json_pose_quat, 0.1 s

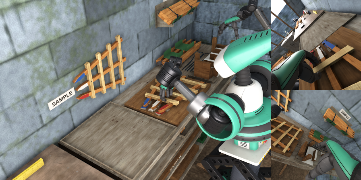R 358 -399 345, 0 0 -100, 100 0 0, 96, tips 15 -12 123, 21 106 124, 4 106 125, -13 107 122, -28 104 102. L 490 25 67, -5 -1 -100, 18 -98 0, 29, tips 15 -25 125, 24 -69 126, 6 -69 125, -10 -40 66, -21 -39 60. Base. Camera -322 1020 959, 62 -57 -54, -71 -70 -6
{"right": {"position": [0.358, -0.399, 0.345], "rotation": [0.000, -0.707, -0.707, -0.001], "gripper": 0.096, "thumb": [0.015, -0.012, 0.123], "index": [0.021, 0.106, 0.124], "middle": [0.004, 0.106, 0.125], "ring": [-0.013, 0.107, 0.122], "little": [-0.028, 0.104, 0.102]}, "left": {"position": [0.490, 0.025, 0.067], "rotation": [0.001, 0.996, 0.089, -0.025], "gripper": 0.029, "thumb": [0.015, -0.025, 0.125], "index": [0.024, -0.069, 0.126], "middle": [0.006, -0.069, 0.125], "ring": [-0.010, -0.040, 0.066], "little": [-0.021, -0.039, 0.060]}, "base": [0.000, 0.000, 0.000]}

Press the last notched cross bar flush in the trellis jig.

{"left": {"position": [0.490, 0.025, 0.057], "rotation": [0.002, 0.996, 0.089, -0.024], "gripper": 0.018, "thumb": [0.015, -0.031, 0.125], "index": [0.024, -0.063, 0.126], "middle": [0.006, -0.065, 0.125]}}
